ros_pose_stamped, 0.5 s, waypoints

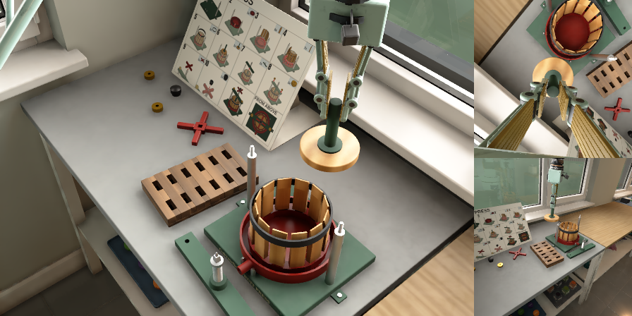R 947 83 267, 3 1 -100, -59 81 -1, 23. Base. Camera 319 -409 906, 44 55 -71, 78 -63 -1
pose: {position: {x: 0.9468, y: 0.0826, z: 0.2673}, orientation: {x: -0.311, y: 0.950, z: -0.001, w: 0.013}}
gripper: {position: 0.0231}
base: {forward: 0.0000, left: 0.0000, turn_left: 0.000}

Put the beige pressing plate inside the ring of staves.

pose: {position: {x: 0.8217, y: 0.0406, z: 0.2881}, orientation: {x: -0.311, y: 0.951, z: 0.001, w: 0.000}}
gripper: {position: 0.0095}
base: {forward: 0.0000, left: -0.0002, turn_left: 0.000}
